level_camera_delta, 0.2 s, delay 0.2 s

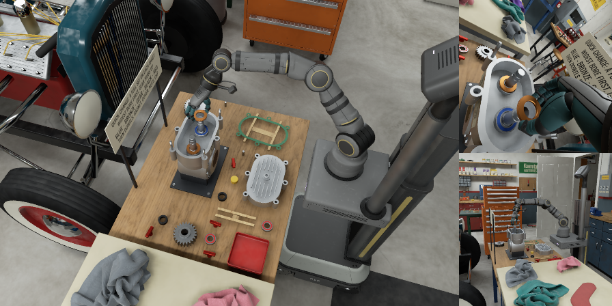R -97 1025 863, 1 100 1, -83 2 -56, 43, tips 12 12 104, 18 68 105, 3 67 105. Base. Camera 2028, 1 83 56, 100 -1 0

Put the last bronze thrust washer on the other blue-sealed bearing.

R500526501500500500485t501514498i500491499m500494499 B500500500
